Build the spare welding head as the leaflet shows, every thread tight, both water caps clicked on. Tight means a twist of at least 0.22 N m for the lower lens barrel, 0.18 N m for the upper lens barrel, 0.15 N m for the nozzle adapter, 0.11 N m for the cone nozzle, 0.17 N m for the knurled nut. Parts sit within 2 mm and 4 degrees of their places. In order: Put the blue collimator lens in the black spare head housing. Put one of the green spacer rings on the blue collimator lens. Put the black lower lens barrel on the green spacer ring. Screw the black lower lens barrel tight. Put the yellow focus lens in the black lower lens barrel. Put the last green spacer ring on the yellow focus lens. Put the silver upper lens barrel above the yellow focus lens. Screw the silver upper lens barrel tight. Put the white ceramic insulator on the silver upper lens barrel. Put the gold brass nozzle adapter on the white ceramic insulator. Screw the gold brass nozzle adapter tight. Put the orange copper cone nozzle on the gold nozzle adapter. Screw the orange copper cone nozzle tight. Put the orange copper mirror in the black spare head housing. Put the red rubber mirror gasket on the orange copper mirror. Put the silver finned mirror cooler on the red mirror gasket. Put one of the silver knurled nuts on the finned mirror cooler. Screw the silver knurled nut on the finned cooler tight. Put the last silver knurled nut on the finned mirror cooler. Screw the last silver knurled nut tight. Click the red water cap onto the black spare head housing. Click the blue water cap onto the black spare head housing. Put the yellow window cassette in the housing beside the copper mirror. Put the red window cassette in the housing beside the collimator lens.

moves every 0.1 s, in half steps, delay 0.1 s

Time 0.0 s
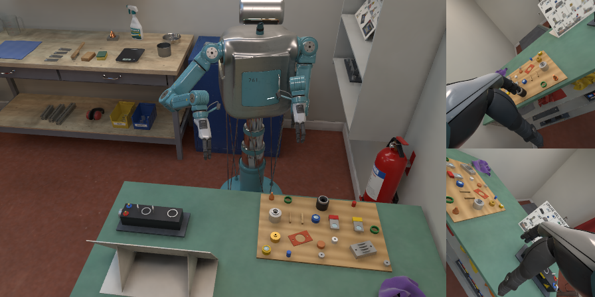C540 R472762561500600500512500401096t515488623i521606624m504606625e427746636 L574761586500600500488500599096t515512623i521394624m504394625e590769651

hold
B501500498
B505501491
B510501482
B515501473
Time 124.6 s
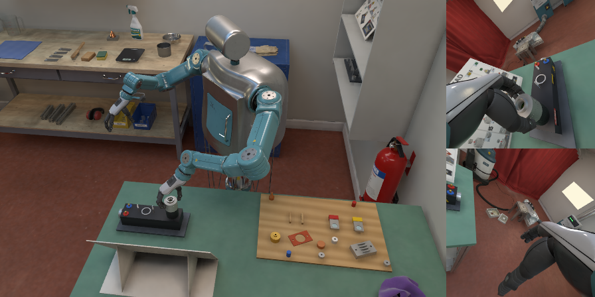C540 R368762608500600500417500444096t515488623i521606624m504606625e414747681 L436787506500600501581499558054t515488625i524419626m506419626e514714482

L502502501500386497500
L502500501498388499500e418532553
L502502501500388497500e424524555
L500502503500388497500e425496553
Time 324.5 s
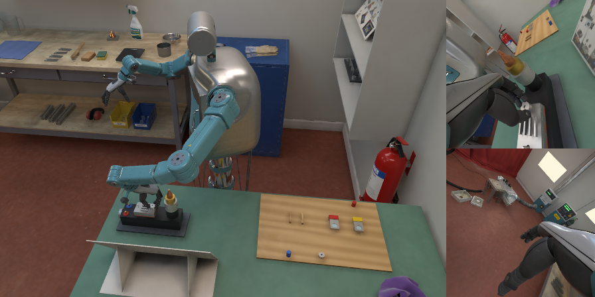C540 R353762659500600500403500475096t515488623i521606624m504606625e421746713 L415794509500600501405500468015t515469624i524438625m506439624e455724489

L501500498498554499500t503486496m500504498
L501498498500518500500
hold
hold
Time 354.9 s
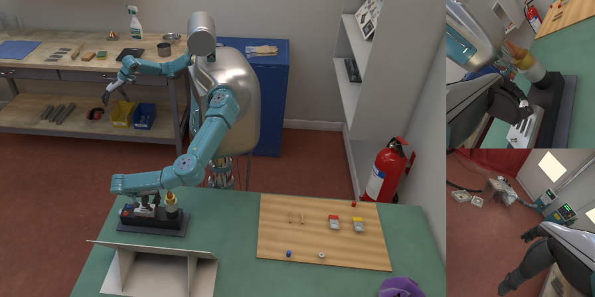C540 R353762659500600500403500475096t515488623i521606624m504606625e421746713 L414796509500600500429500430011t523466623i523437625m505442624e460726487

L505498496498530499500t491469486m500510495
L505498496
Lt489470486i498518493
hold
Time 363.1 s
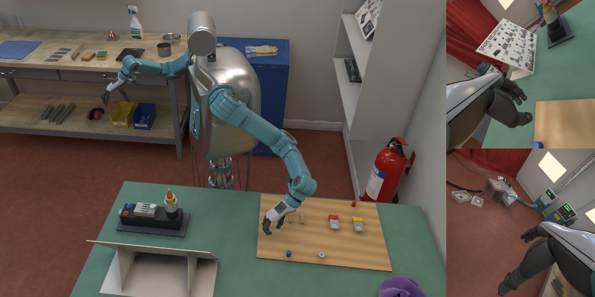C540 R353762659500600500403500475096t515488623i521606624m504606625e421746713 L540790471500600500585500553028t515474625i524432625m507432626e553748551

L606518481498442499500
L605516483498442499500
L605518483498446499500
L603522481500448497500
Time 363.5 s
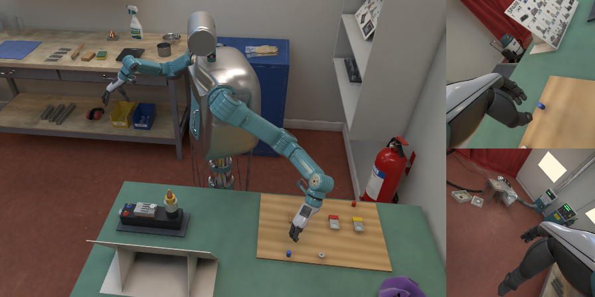C540 R353762659500600500403500475096t515488623i521606624m504606625e421746713 L563793468499600500555500584028t515474625i524432625m507432626e553747552

L596532481500446497500
L579538483498444499500
L547536488498452499500
L518526494500466497500
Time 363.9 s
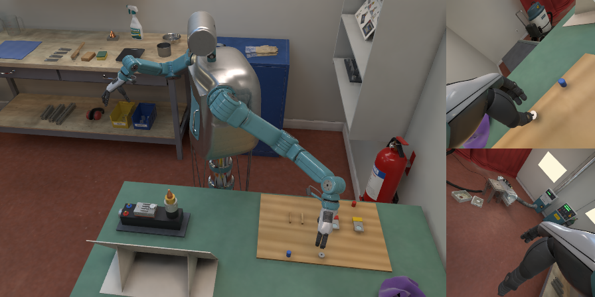C540 R353762659500600500403500475096t515488623i521606624m504606625e421746713 L583800465499600500518500598028t515474625i524432625m507432626e553747548

L504514495500484497500
L500504497
hold
hold
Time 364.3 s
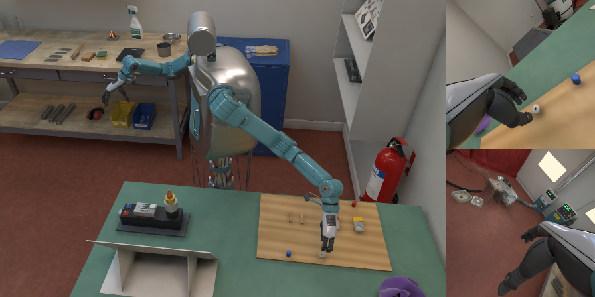C540 R353762659500600500403500475096t515488623i521606624m504606625e421746713 L586803464500600500502500600028t515474625i524432625m507432626e552749548

hold
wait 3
L498520493t500501500i500499500m500499500
L497540488
L497552488
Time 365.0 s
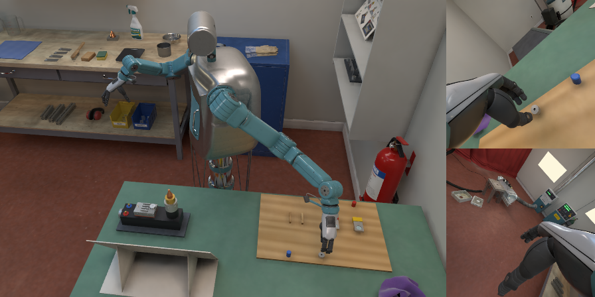C540 R353762659500600500403500475096t515488623i521606624m504606625e421746713 L586806463500600500503500600028t515475625i524432625m507431626e552749547

L499552492t500501500
L498540496
L500526500
L500512500
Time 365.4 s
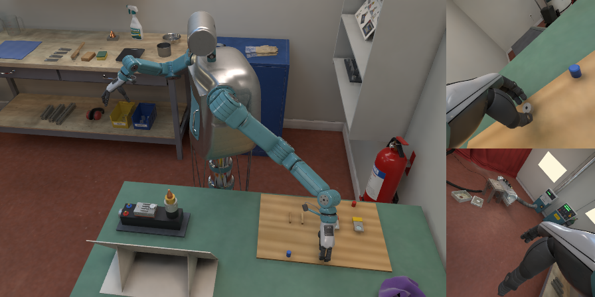C540 R353762659500600500403500475096t515488623i521606624m504606625e421746713 L585815461500600500503500600030t515476625i524431625m507431626e549752542

L500504500
hold
L500500500
Lt500496500i500503500m500504500
Lt500494500i500505500m500506500
L500502500i500505500
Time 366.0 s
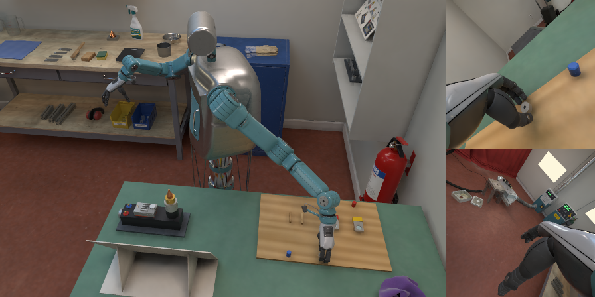C540 R353762659500600500403500475096t515488623i521606624m504606625e421746713 L585816461500600500503500600029t515475625i524432625m507431626e549752542

Lt500495500i500505500m500506500
L500504500t500495500i500505500m500506500
Lt501500500i500505500m500501500
L500504500t501495498i499502499m499503498
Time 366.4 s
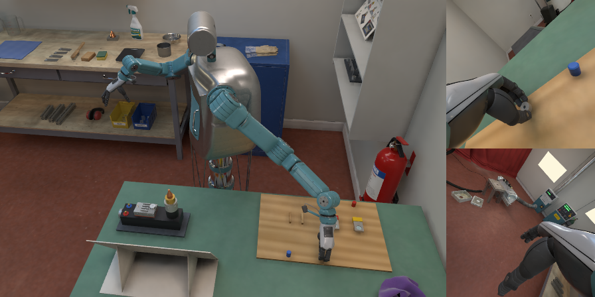C540 R353762659500600500403500475096t515488623i521606624m504606625e421746713 L585817461500600500503500600018t515470625i524437626m507438626e549752542

L502506501t501489496i499504498m499505497
L502500501t501484495i498505498m499507497
L500476500500498500500i499506498e503500510
L498444499t501488497i499505498m500505498e508494522
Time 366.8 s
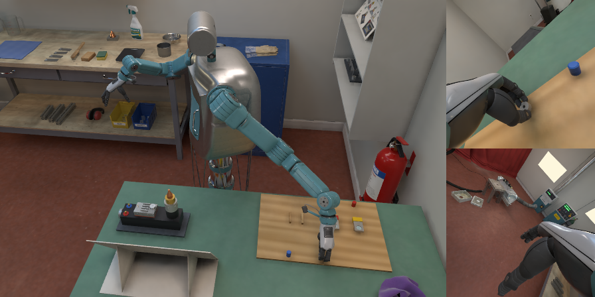C540 R353762659500600500403500475096t515488623i521606624m504606625e421746713 L585817461500600500503500600016t515469624i524438625m506439625e548752541

L493414499500496500500t500491498m500504498
L487396500500494500500i499505499
L480392497500492500500m500505498
L468396495502492501500t501489497i499506499e515482519
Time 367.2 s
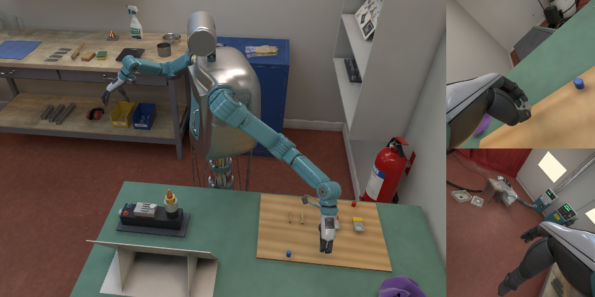C540 R353762659500600500403500475096t515488623i521606624m504606625e421746713 L584801461501600500499500600016t515468624i524438625m506439625e552749547

L451402492500492503500t501487496i498507498m500506498e501500506
L436410491499492502500e496506499
L422424490500490500500e495504496
L413440488502490501500e497504490
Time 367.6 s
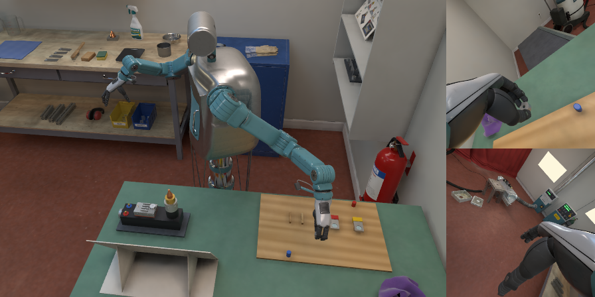C540 R353762659500600500403500475096t515488623i521606624m504606625e421746713 L574780460500600499493501600015t515468624i524438626m506439625e553748550

L400456485502492501500e492510484
L393472485500492500500
L391484484499492502500
L391496484500494503500
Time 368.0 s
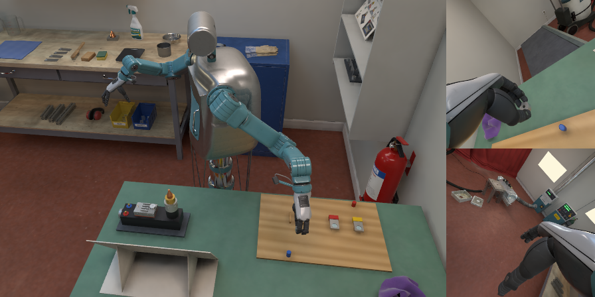C540 R353762659500600500403500475096t515488623i521606624m504606625e421746713 L554769457501600500486500599015t515468624i524438626m506439625e551750547

L390504485502494501500
L388508484500494500500e476516459
L389510487500494500500e476514456
L391510491502494501500e471516452
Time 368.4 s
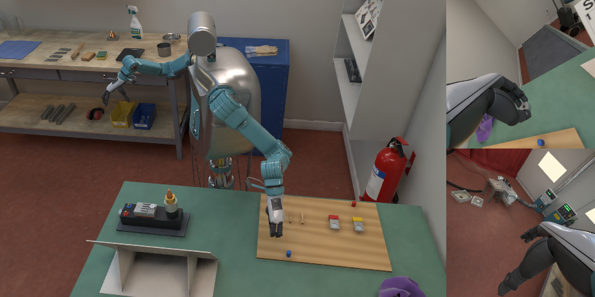C540 R353762659500600500403500475096t515488623i521606624m504606625e421746713 L530770454501600500481500598015t515468624i524438626m506439625e546754539

L388510497500494503500e464520452
L389510502499494502500
L389510510500494500500
L390510518502494501500t500487496
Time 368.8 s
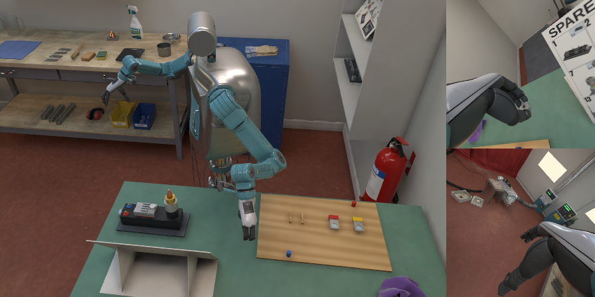C540 R353762659500600500403500475096t515488623i521606624m504606625e421746713 L506772453500600500476500597015t515468624i524438626m506438625e539758529

L392510525502494501500
L397508529500494500500
L415506528500496500500
L438506525500496500500e466504476
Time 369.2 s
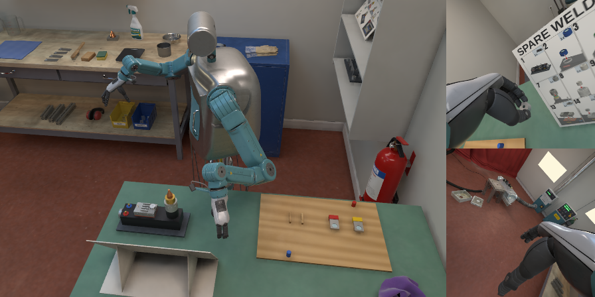C540 R353762659500600500403500475096t515488623i521606624m504606625e421746713 L483774458500600500472500596015t514468624i524438626m506438625e527762520

L447504522e486488469
L443502524500498503500e529428421
L429506536502496501500e537370371
L419512549503496500500e492354360
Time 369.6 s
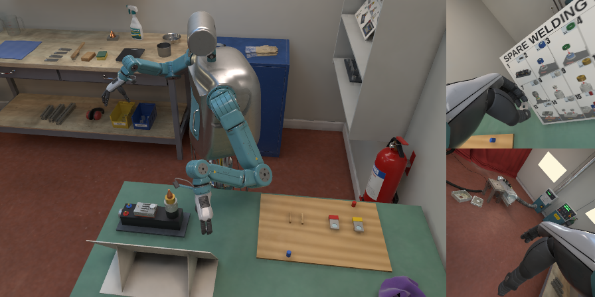C540 R353762659500600500403500475096t515488623i521606624m504606625e421746713 L470775463500600499469501595015t514468624i524438626m506438625e525757510

L422510551504494501500e449380387
L428508550e423410417
L434504545502496501500e415434439
L447504535502496501500e424458461
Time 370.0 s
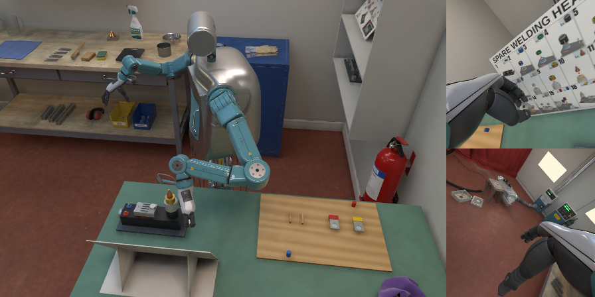C540 R353762659500600500403500475096t515488623i521606624m504606625e421746713 L454777473500600500466501594015t514468624i524438626m506438625e517731486

L458502528e437470476
L461502528503498502500e441478485
L462502526502496501500e443478486
L463504525t500490497i499506498m500505498e442482490
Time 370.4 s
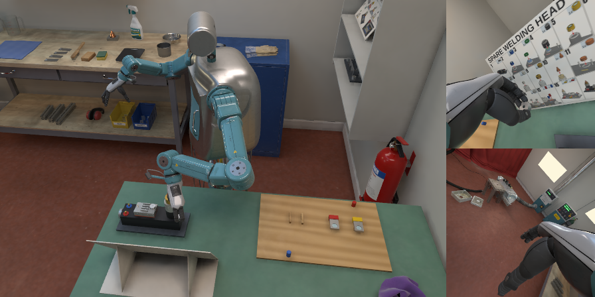C540 R353762659500600500403500475096t515488623i521606624m504606625e421746713 L444778480500600499464501593015t514468624i524438626m506438625e503724480

L460504525502498501500t500488497i499507498m500506498e442482493
L459504526502498501500t499492498i499505498m501504498e440484496
L459502526502498501500e440484499
L458502528500498500500e440490502
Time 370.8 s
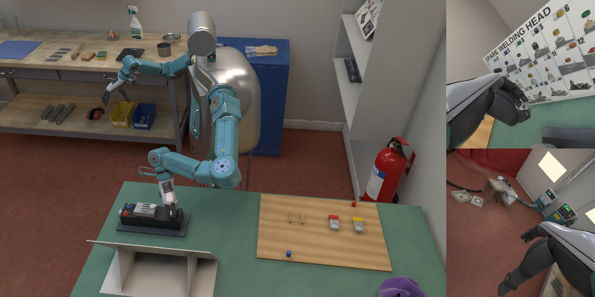C540 R353762659500600500403500475096t515488623i521606624m504606625e421746713 L436779486500600500461500592015t514468624i524438625m506438625e490721478

L445504538500496500500t501491498e423492508
L425506551501496498500e396492520
L409506558500494500500e384494532
L406508562500494500500t502489497e388500542
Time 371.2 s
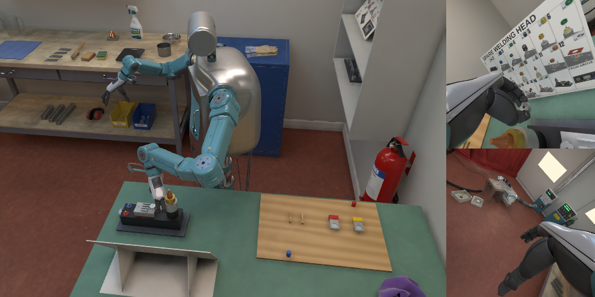C540 R353762659500600500403500475096t515488623i521606624m504606625e421746713 L424780494500600500459500591016t513469624i524438625m507438625e473719480

L409514561502494501500t502488496i499506498m499506498e394500552
L412522561502494501500t503486496e399490558
L434518545i499507498e425488548
L470506519m500507498e468492521
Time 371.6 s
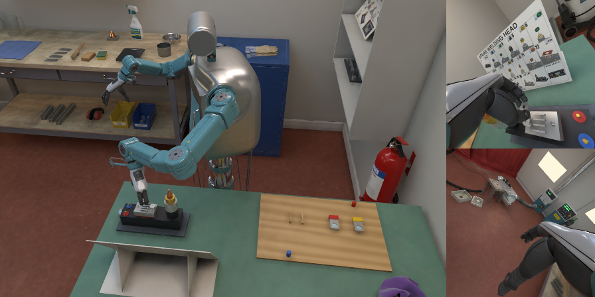C540 R353762659500600500403500475096t515488623i521606624m504606625e421746713 L405783507501600500454500589015t513468624i524438625m506438625e450718491

L495502504
Lt501492498i499505499m500504499
Lm500504498
L494510505500498500500
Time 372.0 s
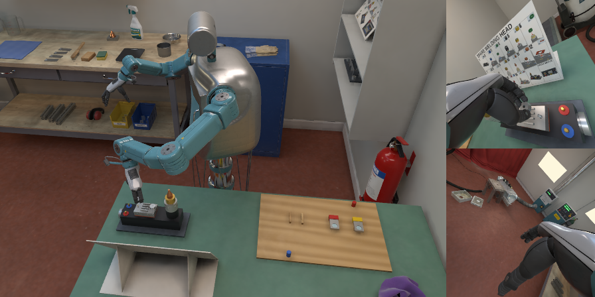C540 R353762659500600500403500475096t515488623i521606624m504606625e421746713 L401784509500600500454500589015t514468624i524438625m506438626e446717494

L484526511500496500500
L484526511
L494514505
Li499505498
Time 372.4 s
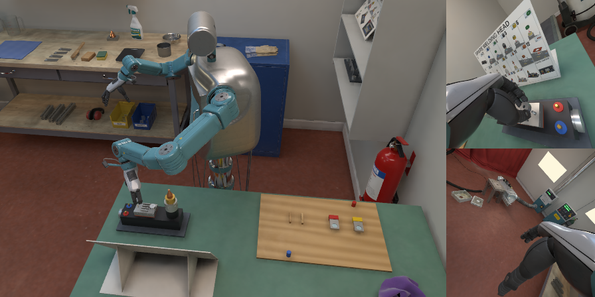C540 R353762659500600500403500475096t515488623i521606624m504606625e421746713 L398788511500600500452500588016t514469624i524438625m506438625e444720496

hold
hold
hold
hold
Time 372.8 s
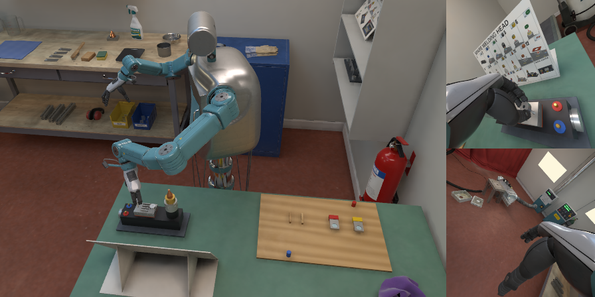C540 R353762659500600500403500475096t515488623i521606624m504606625e421746713 L398788511500600500453500588016t514469624i524438625m506438625e444720496

hold
L502510501
L500520503
L500522503
L502520501
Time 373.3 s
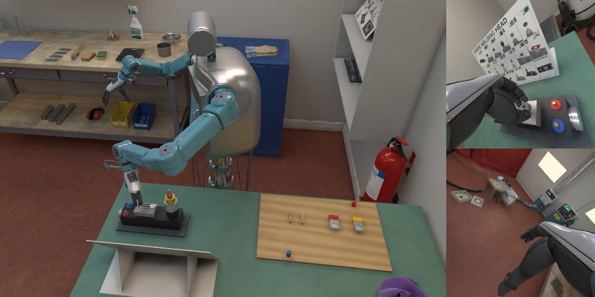C540 R353762659500600500403500475096t515488623i521606624m504606625e421746713 L398791511500600500453500588016t514469624i524438625m506438625e444721497

L500518500
L500518500
hold
L500504500
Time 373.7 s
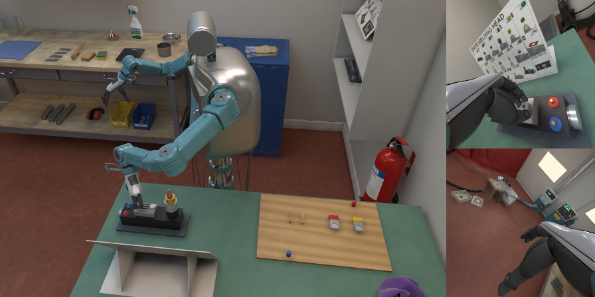C540 R353762659500600500403500475096t515488623i521606624m504606625e421746713 L399795511500600500453500588016t514469624i524438625m506438625e443723498

Lt502489497i499506499
Lt502488496i499506498m500505498
L500502500500502500500t502487496i498507498m500506498
L500502500500520500500
L500502500500546500500
L500500500500572500500e521474473
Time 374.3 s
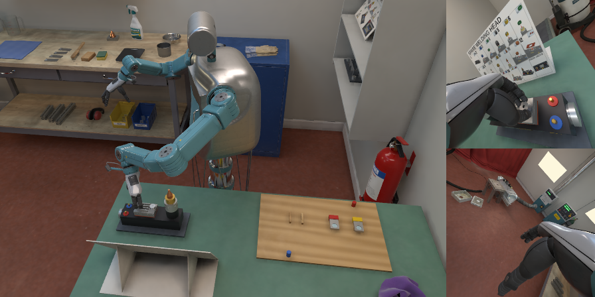C540 R353762659500600500403500475096t515488623i521606624m504606625e421746713 L399795511500600500462500592015t515468624i524438625m506438625e444723497

L500500500500590500500
L500500500500598500500
L500500500500600500500
L500500500500600500500e562470457
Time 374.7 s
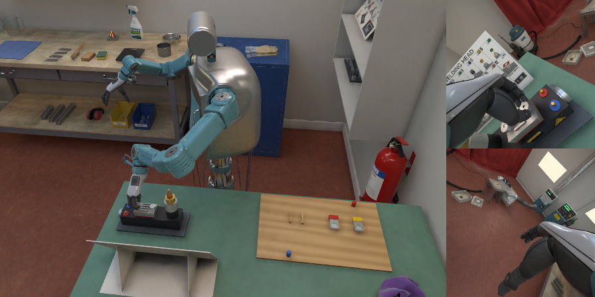C540 R353762659500600500403500475096t515488623i521606624m504606625e421746713 L399795511500600500526500597015t515468624i523438625m506438625e451718490

L500500500502592501500
L502500501502558501500
hold
Lt500490497i499507498m500505498
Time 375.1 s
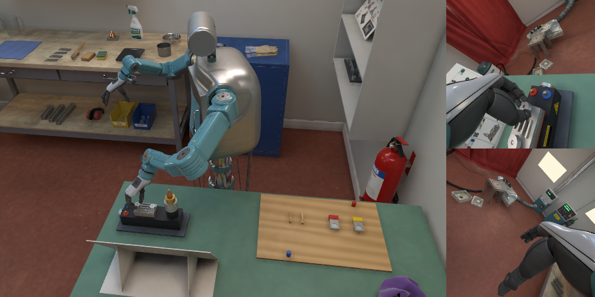C540 R353762659500600500403500475096t515488623i521606624m504606625e421746713 L399795511500600500572501570015t515468624i523438625m506438625e463713483

Lt499492498i499506499m500504499
Lt500489497i499507498m500505498
L499500502501500498500t500488497m500506498e508514499
Lt500487496i499508497e518534499
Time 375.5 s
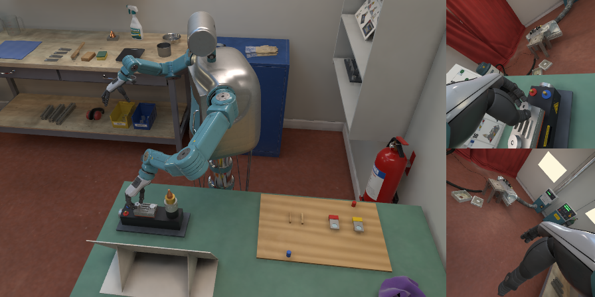C540 R353762659500600500403500475096t515488623i521606624m504606625e421746713 L399795511500600500572500570015t514468624i524438625m506438626e463713482

L500500500500500500500t501487496e526544500
Le526546502
Le525544504
Lt501489497i499506498e524542506
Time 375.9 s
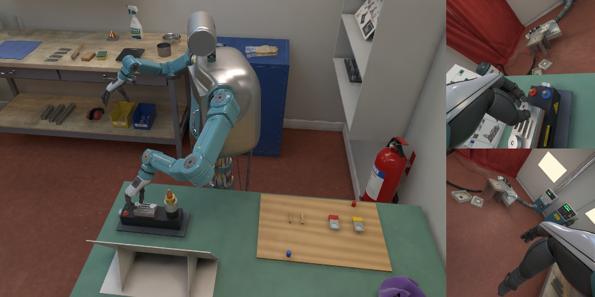C540 R353762659500600500403500475096t515488623i521606624m504606625e421746713 L399795511500600500572500570015t514468624i524438625m506438626e468721482

Lt501492498i499505499m500504499e522542507
Lm500504498e523544510
Le521544512
Le521544516
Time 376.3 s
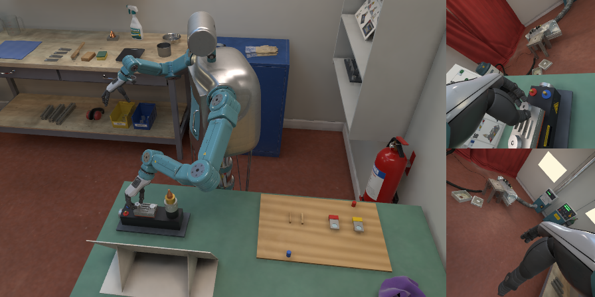C540 R353762659500600500403500475096t515488623i521606624m504606625e421746713 L399794511500600500572500570016t514468624i524438625m506438626e473730484

Le521546519
Le521548522
Le519550525
Le521550529
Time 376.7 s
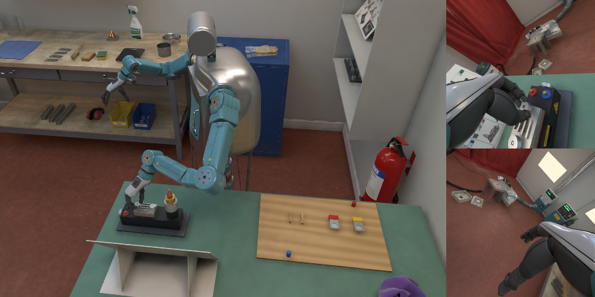C540 R353762659500600500403500475096t515488623i521606624m504606625e421746713 L399794511500600500572500570016t514469624i524438625m506438625e478740487

Le519552535
Lm500504499e518554539
Le514544534
hold
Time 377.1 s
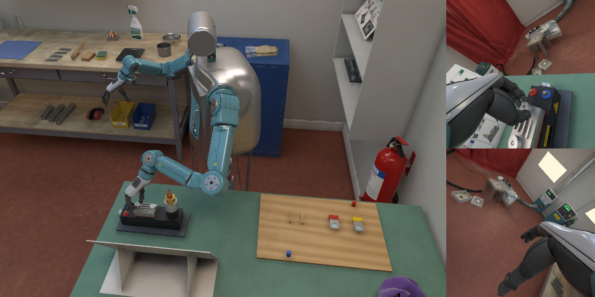C540 R353762659500600500403500475096t515488623i521606624m504606625e421746713 L399794511500600500572500570016t514469624i524438625m506438625e482751494

hold
L500502500500522500500
L500502500500548500500
L500502500500578500500
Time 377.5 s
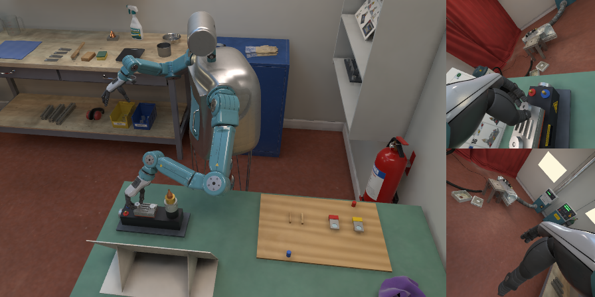C540 R353762659500600500403500475096t515488623i521606624m504606625e421746713 L399795511500600500579500561016t514469624i524438625m506438626e484752495

L502502501501598498500t501489497i498506498m500504498
L502502501501604498500t501488496m500505498
L500502503503602500500t501487496i498507497m500506498e498420458
L500500500502592501500e479424466
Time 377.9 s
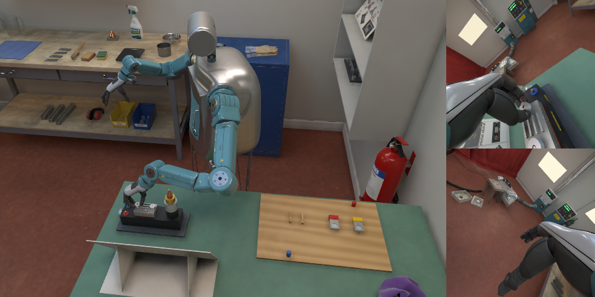C540 R353762659500600500403500475096t515488623i521606624m504606625e421746713 L399795511501600499600499496015t514468624i523438625m506438625e490739485

L500500497502582501500i499507498
L500500497500578500500
L498500499500584500500
L498500499501590498500
